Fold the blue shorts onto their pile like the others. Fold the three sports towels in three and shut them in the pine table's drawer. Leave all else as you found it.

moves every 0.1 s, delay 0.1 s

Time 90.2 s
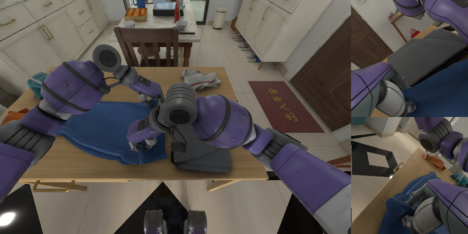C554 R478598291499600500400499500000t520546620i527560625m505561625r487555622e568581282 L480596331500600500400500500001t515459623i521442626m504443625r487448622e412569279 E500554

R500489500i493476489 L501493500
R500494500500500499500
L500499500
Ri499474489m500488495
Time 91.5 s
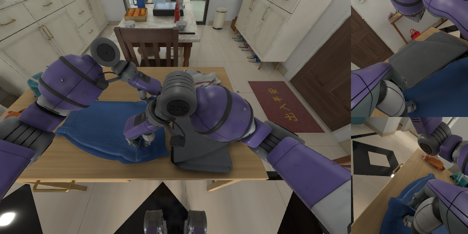C554 R477593291501600500400501500000t518547621i521561626m503559625r487554622e566578285 L480593331500600499400500500001t515459623i521442626m504443625r487448622e412568280 E500554

R490493502500500507500 L486481499501500499500
R490493502500500509500t503529482i499474488 L484480499
R492494503500500509500t502527484i499475489m501489495 L487484499
R496496503500500508500t502525486i499476490 L494491499
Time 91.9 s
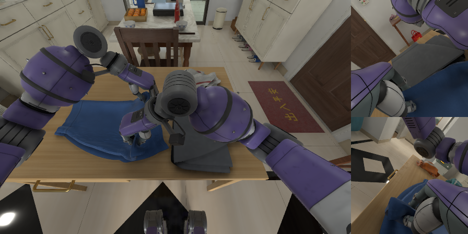C554 R473590292490600500400490500000t517547621i520562626m503559625r487554622e566580284 L474586330500600500400500500001t515459623i521442626m504443625r487448622e409565280 E500554

R499498503500500506500t502516492i501481493m501492497r500501500 L498496500
R501499503501500505500t500498501i502493498m501499499r500506500
R501500503500500505500t499486503i503499499m501502500r500508500
R501500503500500505500t498485504
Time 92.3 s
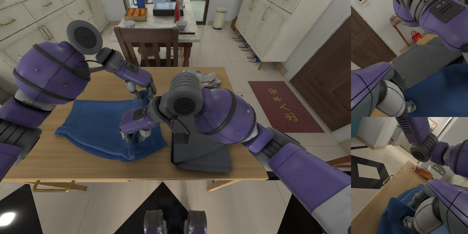C554 R472589293482598500402482500001t517545621i520561626m504560625r487557622e568581282 L473584330500600500400500500001t515459623i521442626m504443625r487448622e408564280 E500554

R501500503500500505500t498482503i501505500m500506500r500507500
R502500503500500505500t499491501i500504500m500503500r500503500
R502500503500500504500t500494500i500507500m500506500r500506500
R502499503500500504500t500500499i500502500m500502500r500502500
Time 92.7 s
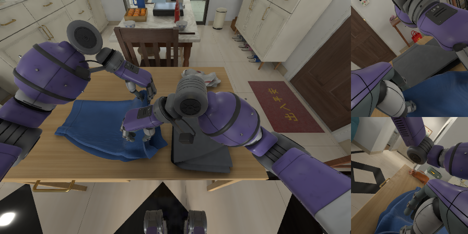C554 R473589294475597500403475500022t515527625i521564625m504564625r487564622e571583279 L473584330500600500400500500001t515459623i521442626m504443625r487448622e408564280 E500554

R502500502500500504500t500496500i500506501m500506501r500507500
R503500502500500505500t500498500i500503500m500503500r500503500
R504500502500500505500t500493500i500507500m500507500r500507500
R504500503500500505500t500498500i500502500m500502500r500502500
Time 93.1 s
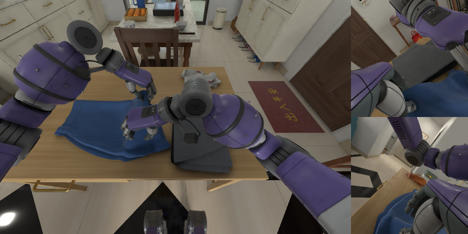C554 R474589295469595500405469500030t515525624i521569625m504569625r487570622e573584277 L473584330500600500400500500001t515459623i521442626m504443625r487448622e408564280 E500554

R505501503500500504500t500493500i500506500m500507500r500506500
R506500503500500504500t500497500i500502500m500502500r500502500
R506500503500500505500t500492500i500507500m500508500r500507500
R506500502500500505500t500498500i500502500m500502500r500502500
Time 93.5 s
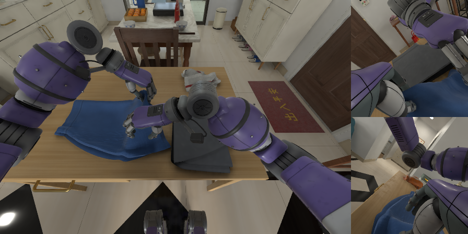C554 R475589296463593500407463500041t515519624i521575625m504575625r487575622e576585274 L473584330500600500400500500001t515459623i521442626m504443625r487448622e408564280 E500554

R508501502500500504500t500493500i500507500m500507500r500507500
R509500502500500504500t500498500i500502500m500502500r500502500
R509501503500500505500t500493500i500507500m500507500r500507500
R510500502500500505500t500498500i500502500m500501500r500502500
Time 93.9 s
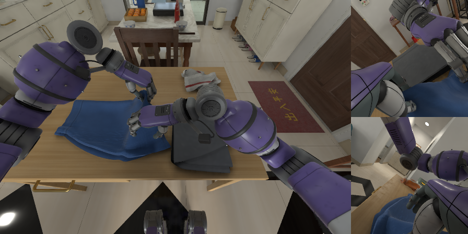C554 R478589297457590500410457500052t515513624i521580625m504581625r487581622e580586271 L473584330500600500400500500001t515459623i521442626m504443625r487448622e408564280 E500554

R511500502500500505500t500493500i500507500m500506500r500507500
R511500502500500504500t501498500i500502500m500502500r500502500
R510501502500500503500t501493500i500507500m500507500r500507500
R507501501500500502500
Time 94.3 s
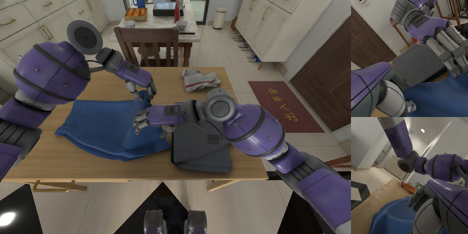C554 R483589298451587500413451500062t515508624i521586625m504585625r487586622e585587266 L473584330500600500400500500001t515459623i521442626m504443625r487448622e408564280 E500554

R504500500t500495500m500505500
hold
R500500500
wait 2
R500500501i500501500r500501500
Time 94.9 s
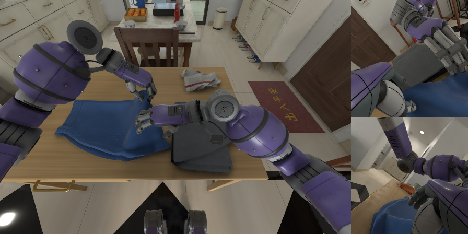C554 R484589298450587500413450500072t515503624i521590625m504591625r487591622e587587265 L473584330500600500400500500001t515459623i521442626m504443625r487448622e408564280 E500554

R502501504499497502500t500498500i500502500m500501500r500502500
R504501509499495504500t500497500i500503500m500502500r500503500
R506501514499492506500t500496500i500504500m500504500r500504500
R506502516499489508500t500498500m500503500r500502500
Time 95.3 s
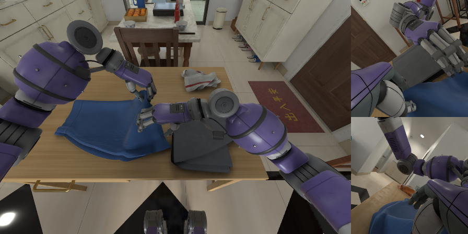C554 R485589301447585497415447496076t515501624i521593625m504592625r487593622e586586265 L473584330500600500400500500001t515459623i521442626m504443625r487448622e408564280 E500554

R505503517499488509500t500495500i500505500m500505500r500505500
R504503516499489508500t500497500i500503500m500503500r500503500
R502505514500492506500t500496500i500503500m500504500r500504500
R500507512500495504500
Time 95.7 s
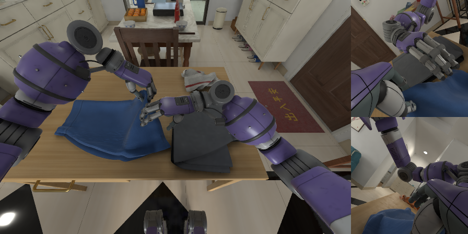C554 R486590307439578487424437484086t515496624i522598625m504597625r487598622e582587268 L473584330500600500400500500001t515459623i521442626m504443625r487448622e408564280 E500554

R498512511500497502500
R498515511
R496517509
R495516507
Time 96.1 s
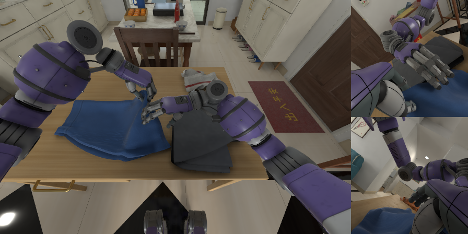C554 R486595311437576484426435481089t515494624i522599625m504599625r487599622e577588270 L473584330500600500400500500001t515459623i521442626m504443625r487448622e408564280 E500554

R492513504
R490511501
R486509500
R484508499
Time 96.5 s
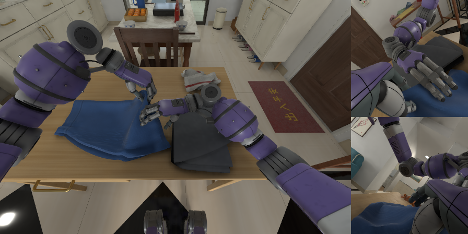C554 R482600313437576484426435481089t515494624i522599625m504599625r487599622e574589271 L473584330500600500400500500001t515459623i521442626m504443625r487448622e408564280 E500554

R484506496
R486505493
R490504493
R493503493
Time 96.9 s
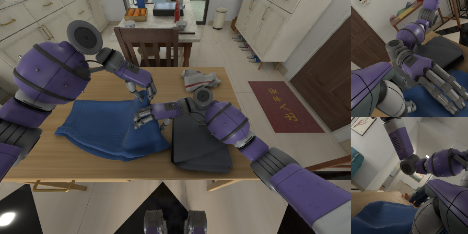C554 R476603311438576484426436481089t515494624i522599625m504599625r487599622e570590271 L473584330500600500400500500001t515459623i521442626m504443625r487448622e408564280 E500554

hold
hold
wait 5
R504498500502498500500
R509497499505497501500
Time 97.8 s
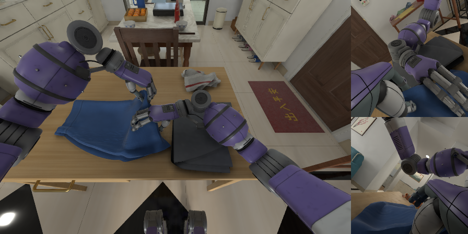C554 R475603309437576484426436481089t515494624i522599625m504599625r487599622e569591270 L473584330500600500400500500001t515459623i521442626m504443625r487448622e408564280 E500554

R513496499508495501500e510495502
R516496499510493501500
R515496500511492501500
R511498500511492502500
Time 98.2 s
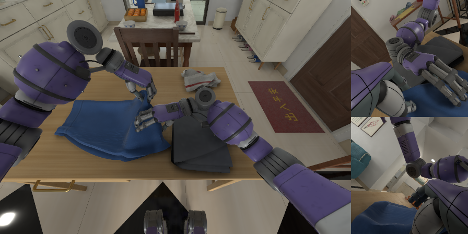C554 R480602309438577488428437470089t515494624i522599625m504599625r487599622e572590271 L473584330500600500400500500001t515459623i521442626m504443625r487448622e408564280 E500554

R507499501511492502500
R504500503511492501500
R501502508511493501500
R500505513511493501500
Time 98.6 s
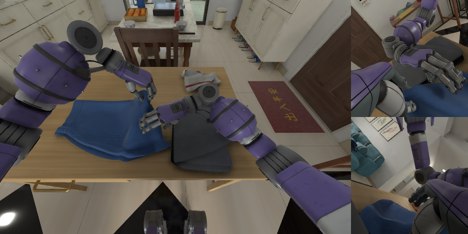C554 R483601310437577493434442453089t515494624i522599625m504599625r487599622e573588272 L473584330500600500400500500001t515459623i521442626m504443625r487448622e408564280 E500554

R500506514511493501500
R499506511510493501500
R496505507507496501500
R491504504
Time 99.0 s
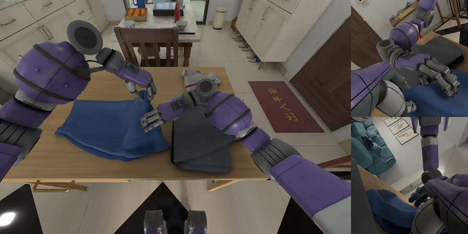C554 R483603315436577499440449438089t515494624i522599625m504599625r487599622e570586276 L473584330500600500400500500001t515459623i521442626m504443625r487448622e408564280 E500554

R485504503
R481504502
R480503501
R481502500
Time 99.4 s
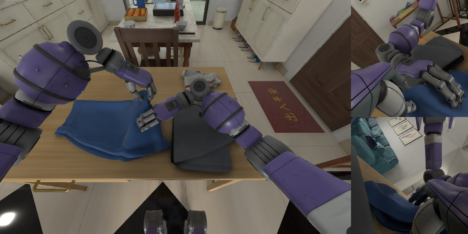C554 R477605316435576500442450436089t515494624i522599625m504599625r487599622e565586278 L473584330500600500400500500001t515459623i521442626m504443625r487448622e408564280 E500554

R485502498
R488502494
R491501488
R493500483
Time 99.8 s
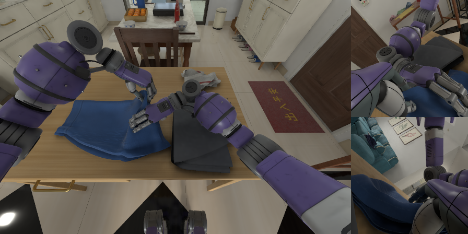C554 R471606316435576500441450436089t515494624i522599625m504599625r487599622e560587279 L473584330500600500400500500001t515459623i521442626m504443625r487448622e408564280 E500554

R496500482
R498499483e508504494
R500498484
R501497484
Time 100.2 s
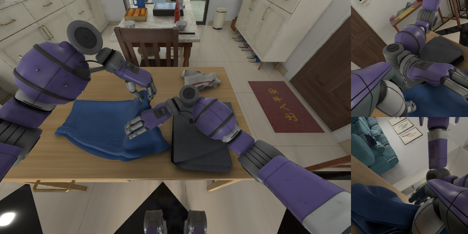C554 R469606309436577500441451436089t515494624i522599625m504599625r487599622e562589275 L473584330500600500400500500001t515459623i521442626m504443625r487448622e408564280 E500554

R502497487
R501497491
hold
R500500498
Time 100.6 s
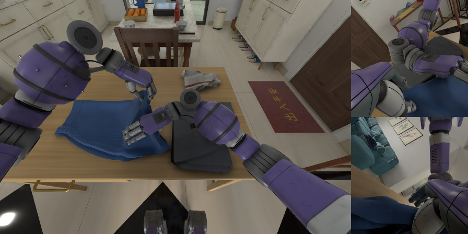C554 R469605304435576500441450436089t515494624i522599625m504599625r487599622e565590273 L473584330500600500400500500001t515459623i521442626m504443625r487448622e408564280 E500554

hold
R500500500
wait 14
Rt500502500i499499500m500498500r500499500
R501500500t500505501i499497501m500499500r500494500
Rt500501500i500498500r500500499
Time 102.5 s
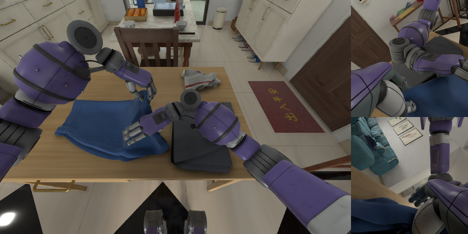C554 R469604303435576500441450436089t515495624i521598625m504599625r487599622e565590273 L473584330500600500400500500001t515459623i521442626m504443625r487448622e408564280 E500554

R502500500t500503500i500498500m500499500r500496500
R502500500t500516501i500492501m500495500r500497500
R502500500t500502500i500498500m500496500r500495500
R502499500t500502499i500497499m500495500r500496500
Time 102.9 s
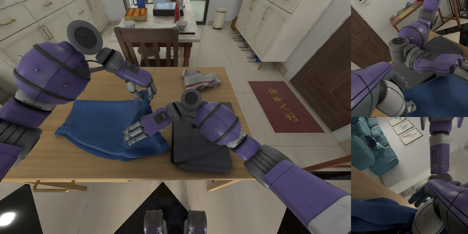C554 R470604303435576500441450436083t515498625i521596626m504597625r487596622e566590273 L473584330500600500400500500001t515459623i521442626m504443625r487448622e408564280 E500554

R502499500t500498499i500500499m500495500r500496500
R502500500t500503499i500496499m500495500r500495500
R502500500t500504500i500495500m500495500r500495500
R502500500500499499500t500504500i500495500m500495500r500495500
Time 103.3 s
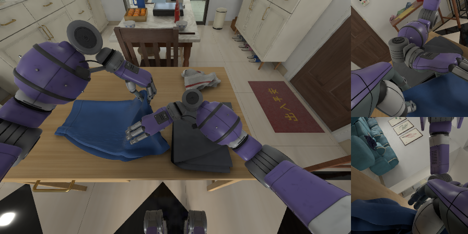C554 R471604303435576500441450436071t515504624i521591625m504590625r487589622e566590272 L473584330500600500400500500001t515459623i521442626m504443625r487448622e408564280 E500554

R502499500t500505500i500494500m500495500r500495500
R502499500i500494500m500495500r500495500
R502500500t500504500i500495500m500495500r500495500
R503500500t500506500i500495500m500495500r500495500
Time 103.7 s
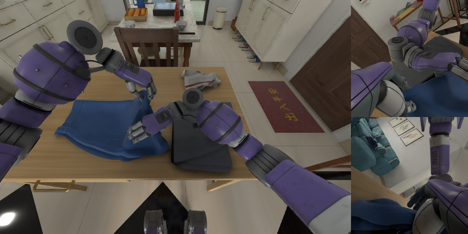C554 R472604303436577499441451436059t515509624i521583625m504584625r487583622e567590273 L473584330500600500400500500001t515459623i521442626m504443625r487448622e408564280 E500554

Rt500504500i500495500m500495500r500495500
R502499500t500506500i500495500m500495500r500495500
R502500500i500495500m500495500r500495500
R503500500t500506500i500495500m500495500r500495500
